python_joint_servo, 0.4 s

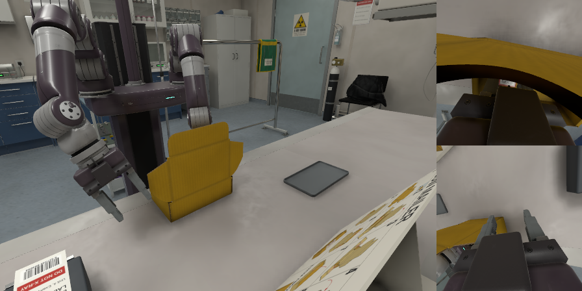R joints 17 53 18 69 44 37 -47, 593 -252 122, 28 36 -89, -4 -92 -38, 60. L joints -24 59 24 68 -7 23 30, 508 4 22, 11 0 -99, 0 -100 0, 39. Torso joints 709. Base. Camera 1037 -339 428, -74 55 -39, 60 80 -3
right.servo_j([0.295, 0.934, 0.310, 1.207, 0.774, 0.654, -0.814])
right.gripper.move(0.060)
left.servo_j([-0.413, 1.024, 0.420, 1.190, -0.116, 0.405, 0.519])
left.gripper.move(0.039)
torso.move(0.709)
base.move(0.000, 0.000, 0.000)

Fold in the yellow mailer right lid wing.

right.servo_j([0.243, 0.999, 0.272, 1.158, 0.711, 0.673, -0.695])
right.gripper.move(0.047)
left.servo_j([-0.413, 1.029, 0.418, 1.185, -0.116, 0.408, 0.519])
left.gripper.move(0.054)
